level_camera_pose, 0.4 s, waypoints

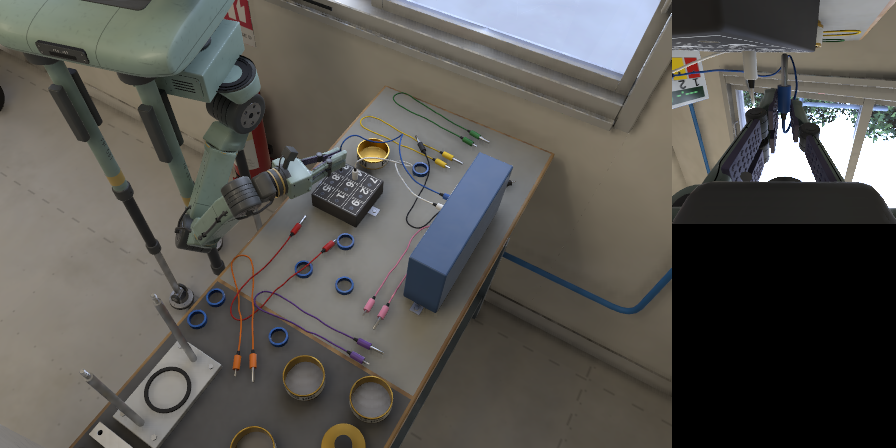R -25 959 859, 82 12 55, -56 1 83, 13. Base. Camera 1963, -2 82 57, 100 3 0
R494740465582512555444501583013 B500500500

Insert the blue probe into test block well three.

R494746465582514555444501583000
